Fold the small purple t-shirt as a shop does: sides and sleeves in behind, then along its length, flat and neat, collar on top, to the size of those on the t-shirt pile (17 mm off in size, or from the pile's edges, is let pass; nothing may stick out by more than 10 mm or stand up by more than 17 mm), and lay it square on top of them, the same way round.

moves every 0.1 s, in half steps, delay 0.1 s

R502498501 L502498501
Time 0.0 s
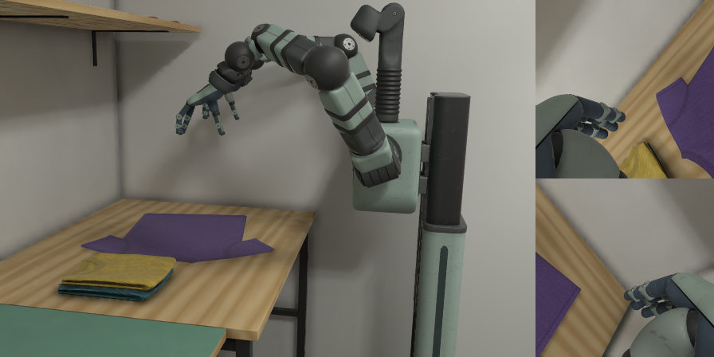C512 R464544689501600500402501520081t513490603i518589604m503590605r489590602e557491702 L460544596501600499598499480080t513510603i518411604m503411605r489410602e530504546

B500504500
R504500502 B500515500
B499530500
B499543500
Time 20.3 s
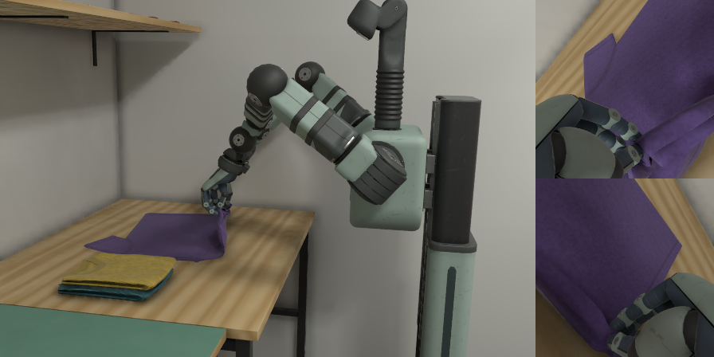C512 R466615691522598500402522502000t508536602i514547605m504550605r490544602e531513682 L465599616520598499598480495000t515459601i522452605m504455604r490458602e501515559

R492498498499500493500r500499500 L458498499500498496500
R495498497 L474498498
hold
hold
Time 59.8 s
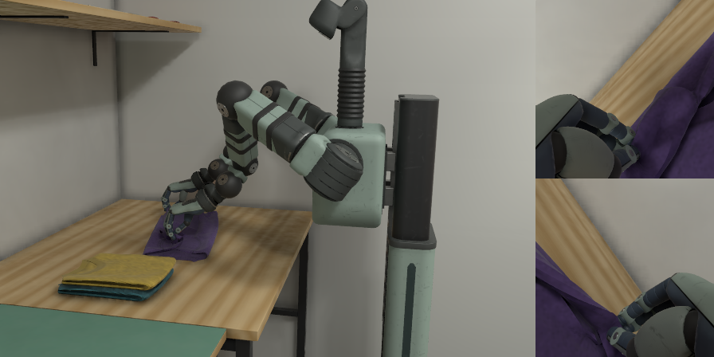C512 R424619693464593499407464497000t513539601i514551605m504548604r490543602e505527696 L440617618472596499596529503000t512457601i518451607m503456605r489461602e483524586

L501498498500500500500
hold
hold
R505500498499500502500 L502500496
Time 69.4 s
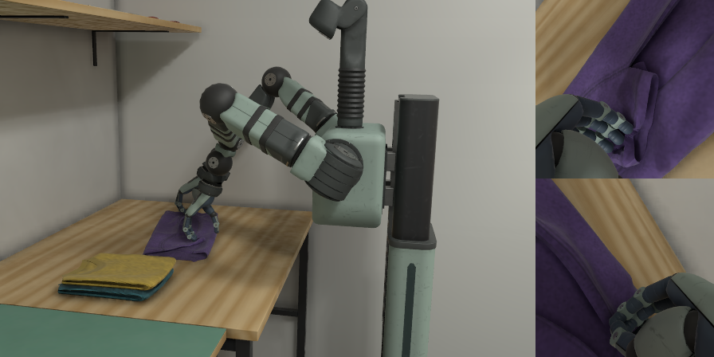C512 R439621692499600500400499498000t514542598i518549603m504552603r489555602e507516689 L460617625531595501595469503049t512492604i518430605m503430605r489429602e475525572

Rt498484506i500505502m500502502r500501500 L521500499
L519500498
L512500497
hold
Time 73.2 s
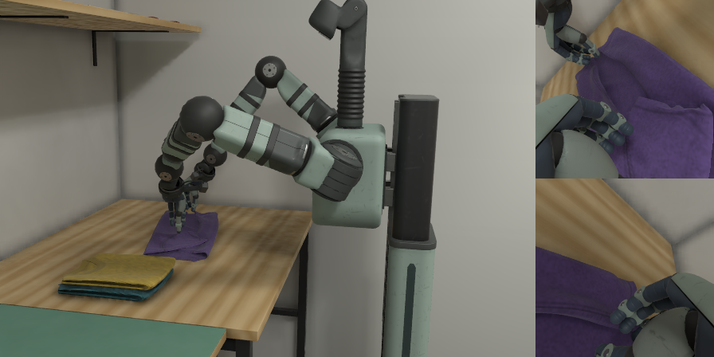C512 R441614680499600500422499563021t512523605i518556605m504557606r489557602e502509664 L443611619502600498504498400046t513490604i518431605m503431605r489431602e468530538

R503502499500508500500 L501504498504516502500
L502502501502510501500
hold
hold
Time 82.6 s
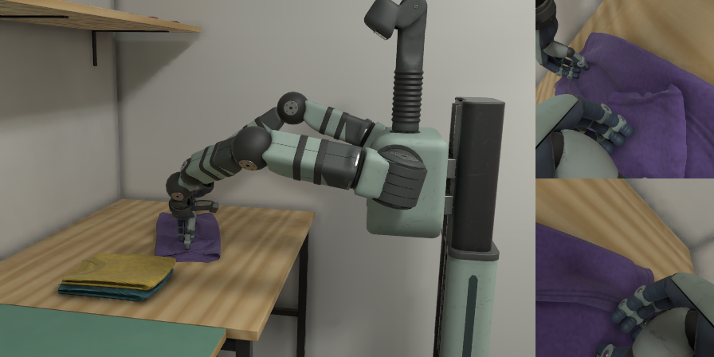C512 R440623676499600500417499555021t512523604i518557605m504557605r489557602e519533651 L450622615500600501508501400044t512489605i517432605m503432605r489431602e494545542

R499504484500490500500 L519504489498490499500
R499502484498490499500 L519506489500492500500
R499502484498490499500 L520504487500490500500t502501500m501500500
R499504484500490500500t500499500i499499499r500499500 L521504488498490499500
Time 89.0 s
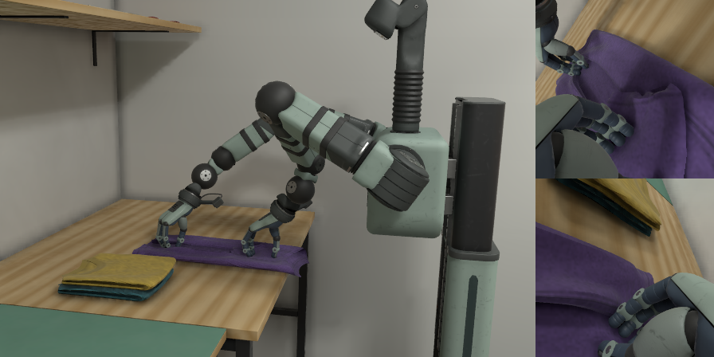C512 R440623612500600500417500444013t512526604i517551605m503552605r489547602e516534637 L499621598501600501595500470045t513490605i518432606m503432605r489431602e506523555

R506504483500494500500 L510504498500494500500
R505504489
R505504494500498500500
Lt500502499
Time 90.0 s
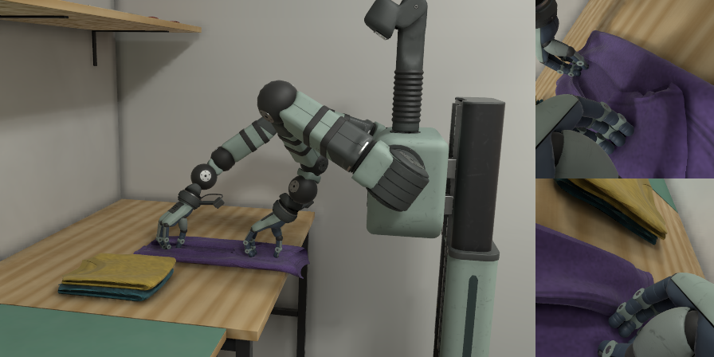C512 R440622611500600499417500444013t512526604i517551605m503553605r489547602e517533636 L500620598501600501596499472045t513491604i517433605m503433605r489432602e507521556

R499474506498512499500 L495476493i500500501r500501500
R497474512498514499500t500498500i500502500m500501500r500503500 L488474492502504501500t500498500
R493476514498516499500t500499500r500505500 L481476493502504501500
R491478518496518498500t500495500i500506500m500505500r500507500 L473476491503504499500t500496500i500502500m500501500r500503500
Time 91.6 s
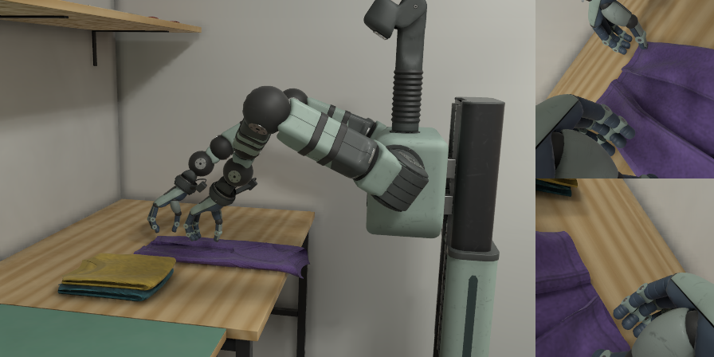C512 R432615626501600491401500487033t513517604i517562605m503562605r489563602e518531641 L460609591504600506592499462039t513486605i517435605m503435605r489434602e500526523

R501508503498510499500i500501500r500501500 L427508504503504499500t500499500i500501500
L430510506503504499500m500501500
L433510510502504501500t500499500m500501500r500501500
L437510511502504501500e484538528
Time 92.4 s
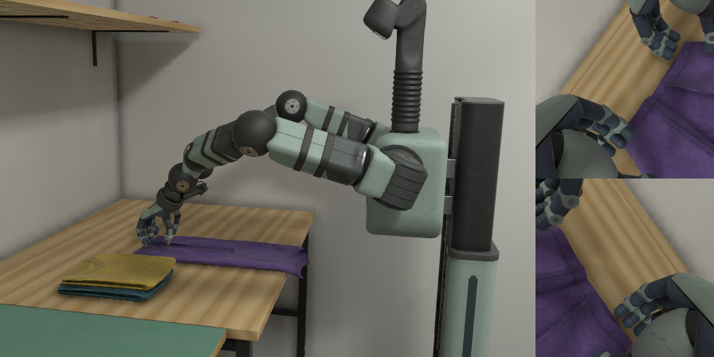C512 R432617627501599490400500493036t512516604i517564605m503564605r489564602e517531640 L431615595505600508590499457037t513486605i517436605m503436605r489435602e495538534

L469508514502502501500
L482504509
hold
hold
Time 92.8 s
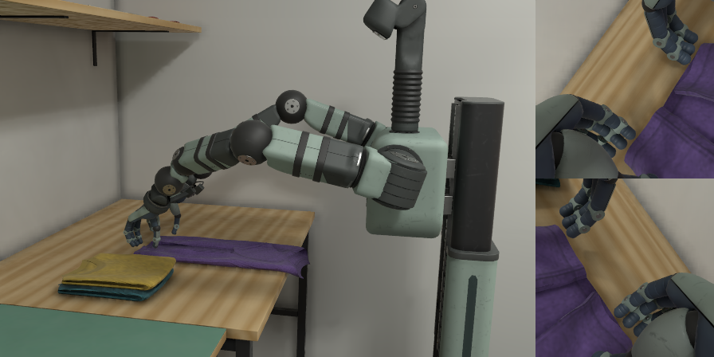C512 R432617627501599490400500493036t512516604i517564605m503564605r489564602e517531640 L425617597505600509590499456036t513486605i517437605m503437605r489436602e494542538

hold
R502502501 L503502499
R502508501499502502500 L503508499
R502512501 L503512499
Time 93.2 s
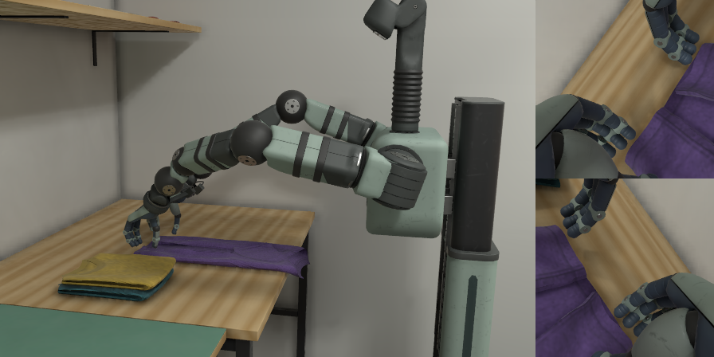C512 R432617627501599490400500493036t512516604i517564605m503564605r489564602e517532640 L425617597505600509590499456036t513486605i517437605m503437605r489436602e494542538

R503512499 L502512501
R501510498501500503500 L502512501
R501510498 L503512499
R503512499 L503510499
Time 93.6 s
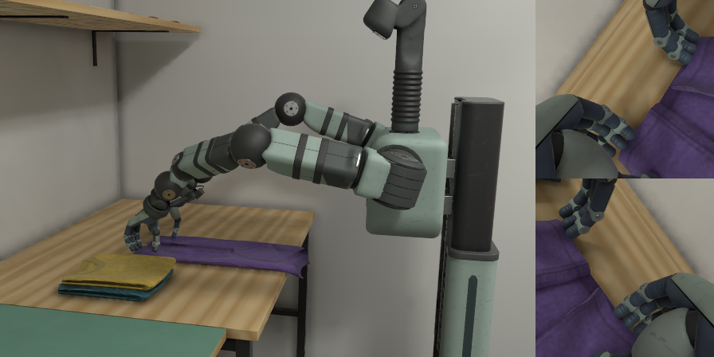C512 R431620627500599489400499494036t512516604i517564605m503564605r489564602e517533640 L425620597505600509590499456036t513486605i517437605m503437605r489436602e494544539

R502510501 L503508499
hold
hold
L504500500
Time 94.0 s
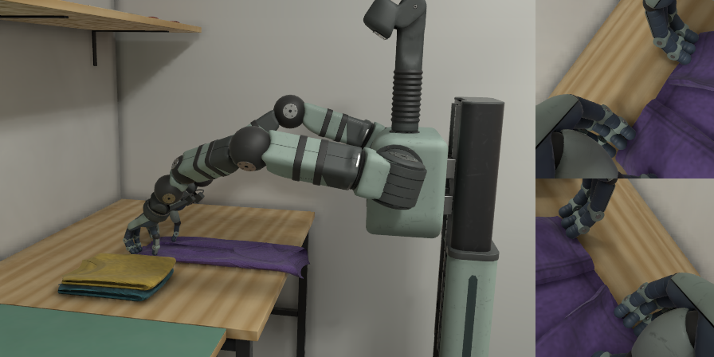C512 R431622627499599490400499494036t512515604i517564605m503564605r489564602e516534640 L425622597505600509590499456036t513486605i517437605m503437605r489436602e493545539

Rm501500500
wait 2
Rm500499500
R503502499 L503500499
R503504499 L502504501
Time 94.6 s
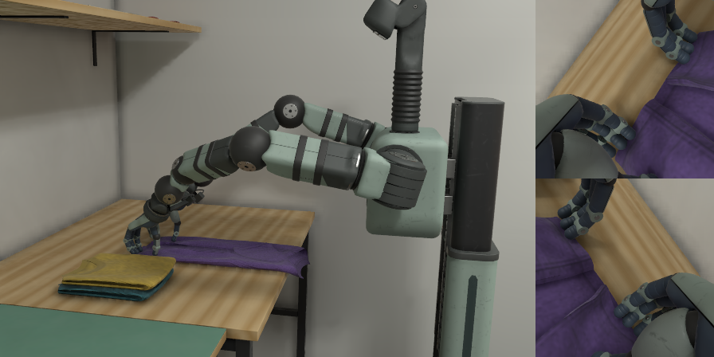C512 R431622627499599490400499494036t513515604i517564605m504564605r489564602e516535640 L425622597505600509590499456036t513486605i517437605m503437605r489436602e493545539

R503504499 L502506501
R503504499 L502506501
R503506499 L503506499
L503506499m500499500
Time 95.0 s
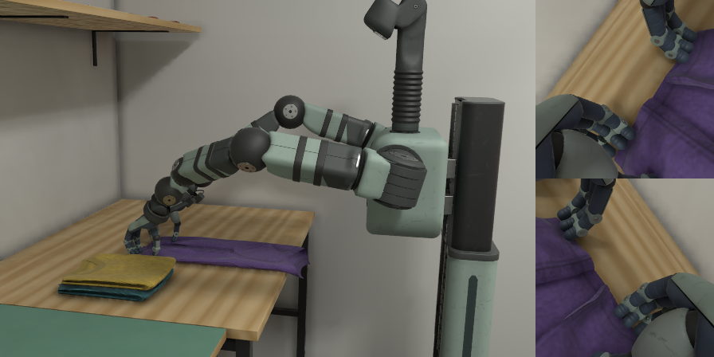C512 R431622627499599490400498494036t513515604i517563605m504563605r489564602e516535640 L425623597505600509590500456036t513486605i517437605m503437605r489436602e493546539

R503506499 L503508499t500499500
R503508499 Li501500500
Lm500499501
Rm500500501r501501500 L504508500
Li500499500
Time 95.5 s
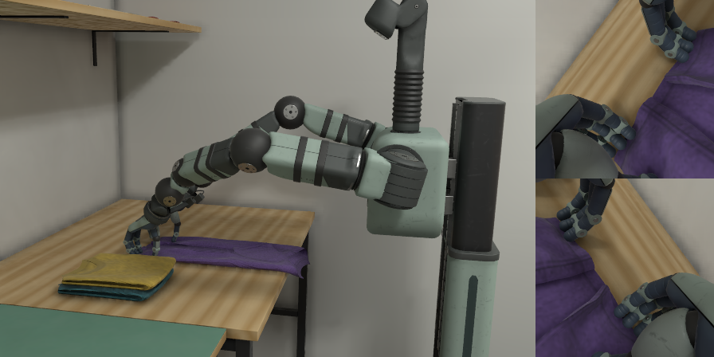C512 R431622627499599490400498494036t512514605i517563605m503563605r490564602e516535640 L425623597504600509590500456036t513485605i518436605m504437605r489436602e493546539

Lm500498502
R504510497t500500501
Rt500501500m500499500r499499500 Lt500498500i500501500m500499501r500501500
Rt500503500i500499500r499496500 L504510502t500497500i500502500m499500500r500504500
R504508500t501510498i500495499m500497499r499493500 Lt500490498i500506499m500502499r500506500
R504508500t501516497i500492499m500496499 Lt501485497i500509499m500504500
Rt502518496i500491499m500495499r500496500 Lt501485497m500504500r500504500
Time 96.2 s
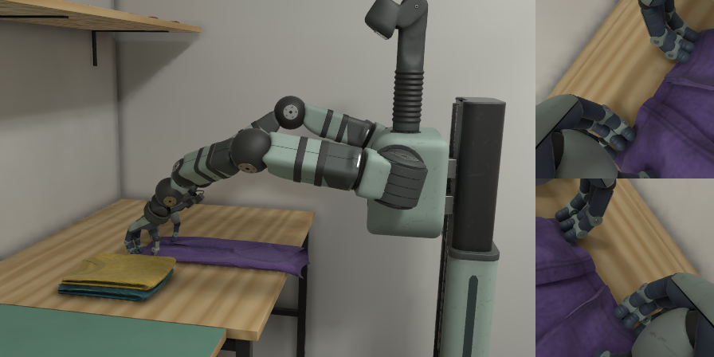C512 R431622627499599490400498494022t513524603i517558604m503560604r489558602e516535640 L425623597504600509590500456021t513475603i518442605m503440604r489441602e493546539

R503508499t501518495i500490498m500494499r500497500 Lt501486496i500509498m500505500r500503500
Rt501511497m500494500r500496500 Lt500492498m500504500r500504500
Rt500504499r500496500 Lt500497499i500505499r500504500
R504508500t500498502i500499501r500496500 Lt500502501i500501500m500501501r500504500
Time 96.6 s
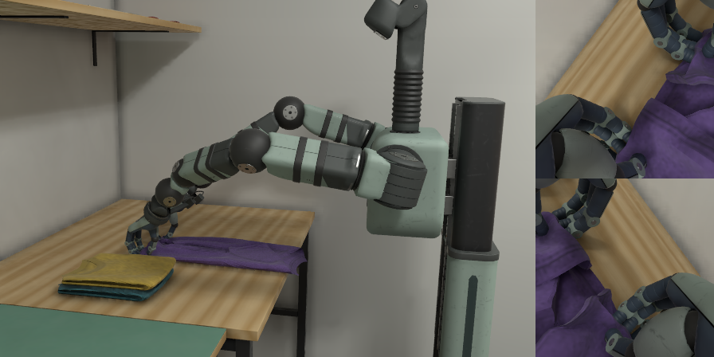C512 R431623626499599490400498494005t514536600i517551603m504555603r489555602e516535640 L425623598504600509590500456008t514467601i518447604m503445603r489445602e493546539

Rt499495502i500501501r500497500 L504508497t500504502i500500501r500503500
Rt499495502m500499501r500497500
R507510499t499495502i500502501r500499500 Lr500502500
Rt499492503i500503502m500502502r500503500 L505510498i500501500m500500501r500502500
Rt499495502i500503501r500502500 Lt500495499i500503499m500502501r500502500
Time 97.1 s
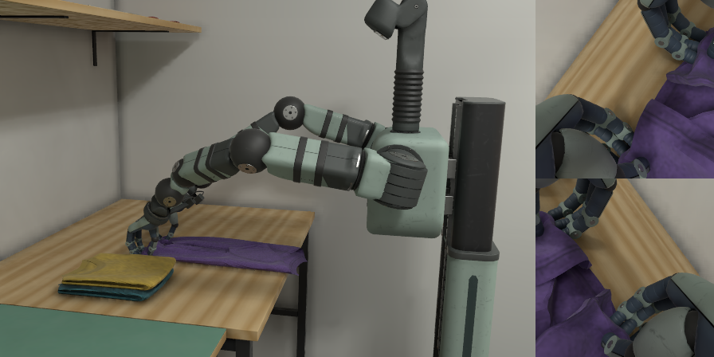C512 R431623626498599490400498494009t513531603i517552604m504553604r489552602e516535640 L425623597504600509590500456011t514471603i518447604m504446603r489448602e493546539

Rt500501500i500499500m500501501r500498500 Lt500492498i500505499
Rt500508498i500496499m500498500r500496500 Lt501485494i499509497m500504499r500502500
R504510500t501513496i500493498m500497500 Lt502482492i499511496m500505499
Rt502520491i500489496m500494499 Lt502480490i499513495m500506498r500502500
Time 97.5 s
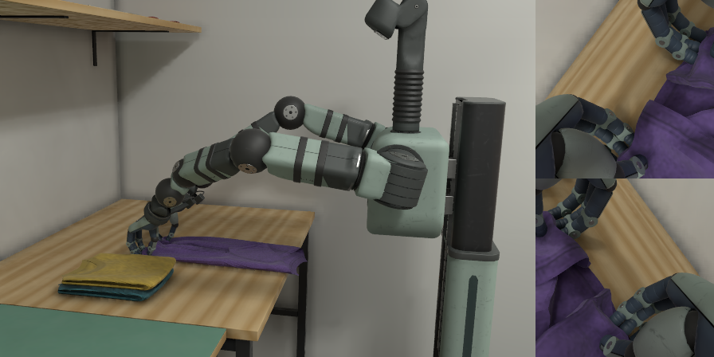C512 R431623626498599490400498494007t513533603i517551604m504553604r489551602e516536640 L425623598504600509590500456004t513466602i517450604m504449603r489450602e493546539

Rt503521489i499487495m500493498r500498500
Rt502520490i499487495r500498500 Lt503480490i500514495m500506499r500502500
Rt502519490m500494498
Rt503520489i500486494m500494498r500498500 Lt503480490i499515495
Ri500485494 L504510497t502479489i499516494m500506498r500502500
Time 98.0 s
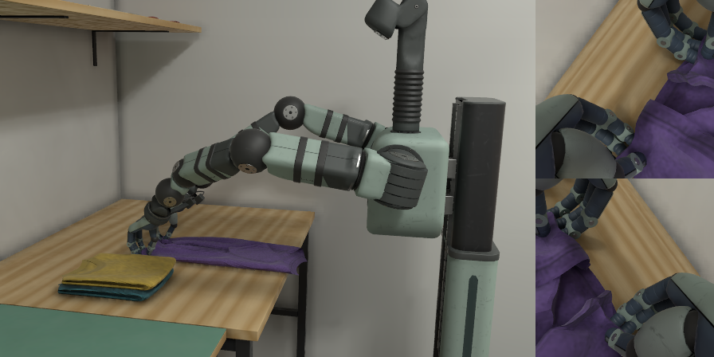C512 R431623626498599490400498494000t514537602i517550604m503550603r489548602e516536640 L425623597504600509590500456002t514466602i519450605m503451603r489453603e493546539

R504510500t503520489r500498500 Lt502478489m500507498
Rm501494498 Lr500502499
Lr500502499
Rm501493498 Lt502477489i498516494m501507498
hold
Rt502521489 Lt502477488r500502500
Ri499484494r500498500 Lt502476487i497517493m500508497
hold
R502508501 L503508499r500501500
R497504501500500500500t503522488m500493498 L500504500
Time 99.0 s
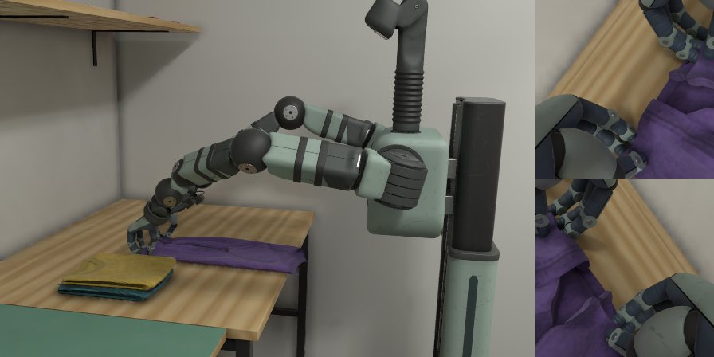C512 R431623626498599490400498494000t513537602i516550605m504549604r489547602e516536640 L425623597504600509590500456002t515466603i521451605m503452604r489455602e493546539

R496498503i501484493 L497498501500500500500t502475487
R496492503 L496492500501500503500r500501500
R496486503501500503500r500499500 L498484499m501508497
R498480499t503523488i501483493 L501478498501500503500i495517493
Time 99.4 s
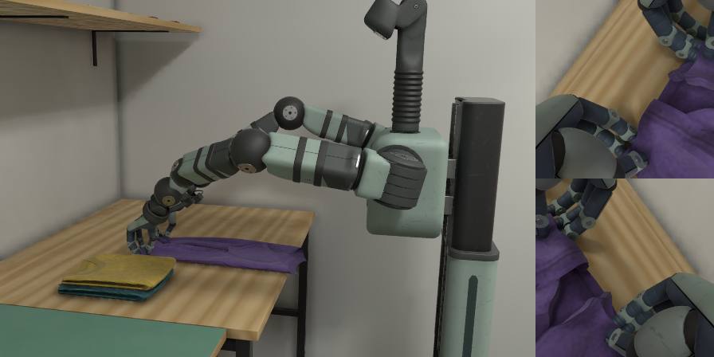C512 R430622627498599490400498494000t513537602i516549605m503549604r489546602e516535640 L424622598504600509590501456002t515466603i521451605m503452604r489456602e493545539

R503474499501500503500 L504472497501500503500
R507470499501500503500m500493497 L508470497501500503500t502475487i497518492
R510470498500500504500r500499500 L510468498500500504500
R512468497m501492497 L512468497500500504500t503474487i503518492r500501500
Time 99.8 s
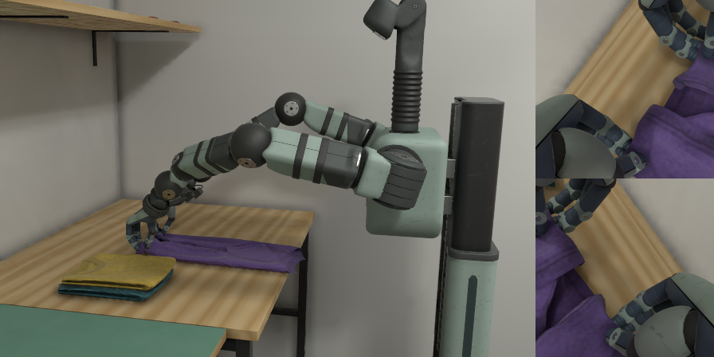C512 R430616627496599491400495494000t513537602i515550605m503549605r489545602e518530640 L424617597501600510590503456001t513466603i513451605m504453604r489457602e494541537

R517466497501500503500 L518468495501500503500
R520464496501500503500t504523487 L521464493501500503500
R523464494501500503500m500492496 L524464492501500503500t501474486i497519492m500509496
R527464495501500503500 L528464493502500505500
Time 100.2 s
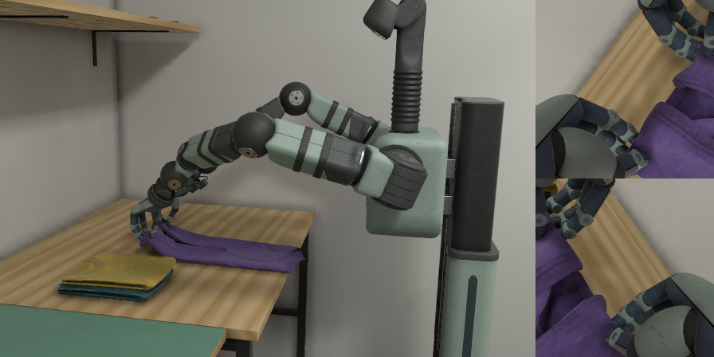C512 R433609626494599491400493493000t513537602i515550605m504549605r489544602e521523639 L427610596499599510590505456001t517466603i521451606m504453605r489458602e496535532

R529466494501500503500 L532466493
R532466493501500503500 L532466493501500503500i500520491
R535468493501500503500 L533468492501500503500t502474486r500501500
R537470493501500503500 L535470493
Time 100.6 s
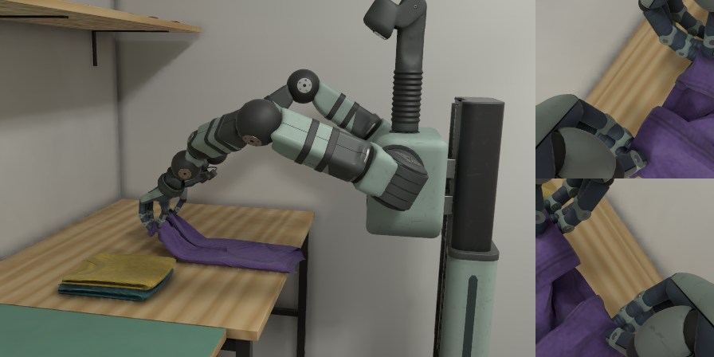C512 R439602625492599492401491493000t513537602i515550605m503548605r489544602e527514638 L433602595496599511589509456001t515466603i517450606m503454605r489458602e498528527

R534474494501500503500 L535474493501500503500
R534476494501500503500 L535478493
R534480494 L533480492501500503500e508490479
R532484493499500502500 L532482493e507492481
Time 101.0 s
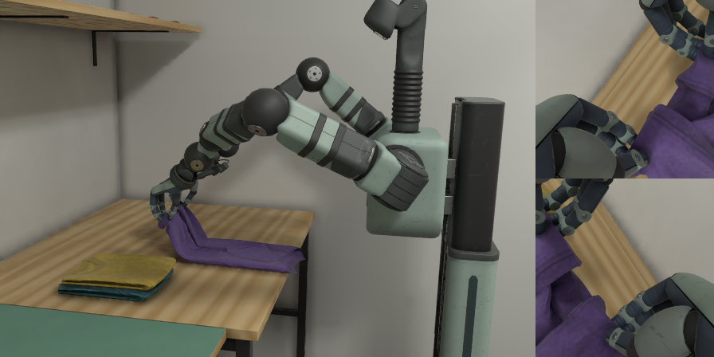C512 R446597623489599492401489493000t513537602i515550605m503548605r489544602e533507637 L440597593494599512589511456001t516466603i519451606m503453605r489459602e501524522

R528486493 L529486494499500502500
R525488494501500503500 L526490497499500502500
R519492498 L517492497
R509498500
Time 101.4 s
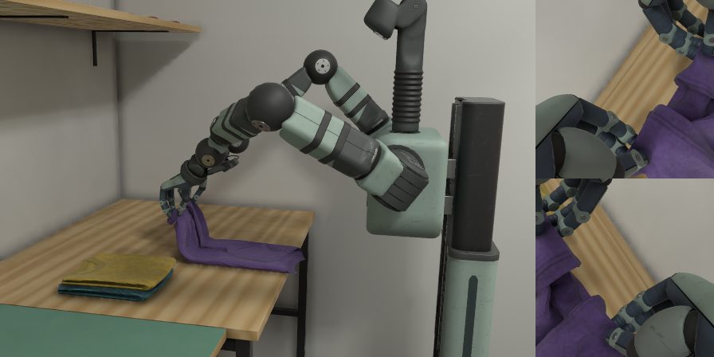C512 R452594622488599492401487493000t513537602i515550605m503548605r489544602e536504637 L446594592493599512589512456001t516466603i519451606m503453605r489459602e503522519

hold
hold
hold
hold
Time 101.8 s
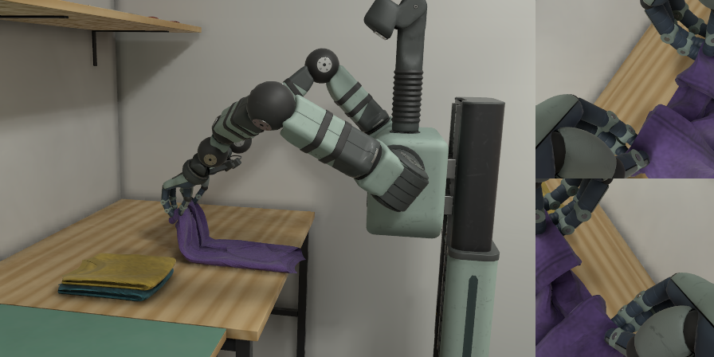C512 R452594622488599493401487493000t513537602i515550605m503548605r489544602e536504637 L446594592493599512589512456001t516466603i519451606m503453605r489459602e503522519

L504498502
L503500504
L501500503
hold
L502498501
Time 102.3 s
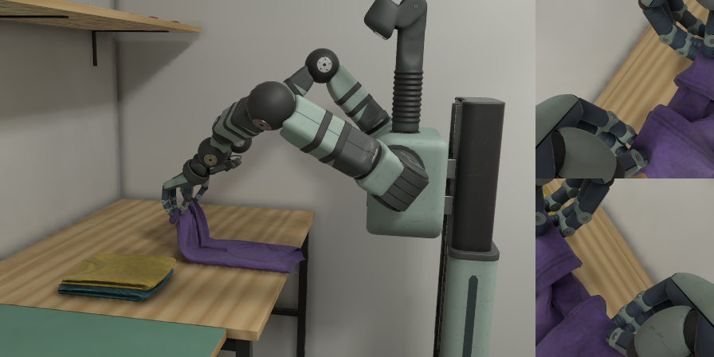C512 R452594622488599493401487493000t513537602i515550605m503548605r489544602e536504637 L446594592493599512589512456001t516466603i519451606m503453605r489459602e503522520

hold
B498500500
B488501500
B473501500
L510494498501500503500 B459502500
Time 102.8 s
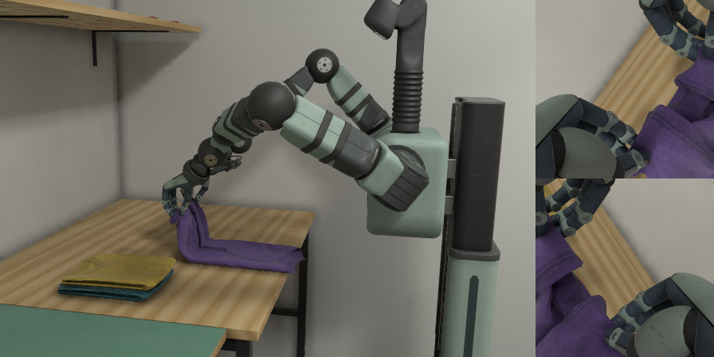C512 R456595621489599492401488493000t513537602i515550605m503548605r489544602e542504635 L450595592493599512589511456001t516466603i519451606m503453605r489459602e508521518

L512490497 B448502500
B442502500
B442502500
B447502500
